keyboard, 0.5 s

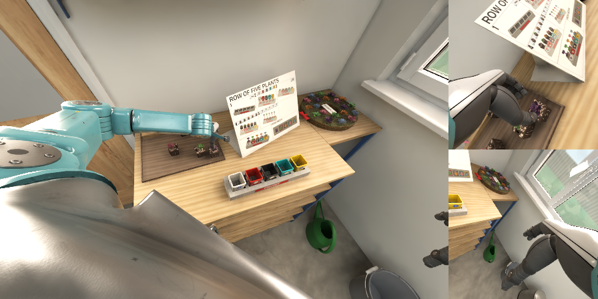R 429 363 61, 0 100 0, 77 0 64, 96, tips 15 -12 123, 21 106 124, 4 106 125. L -47 549 478, 0 100 0, -12 0 -99, 45, tips 16 -17 124, 21 -76 125, 4 -76 125. Base. Head 32 52. Camera 656, 0 78 62, 100 0 0

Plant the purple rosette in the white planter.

L> a2 f37 s2
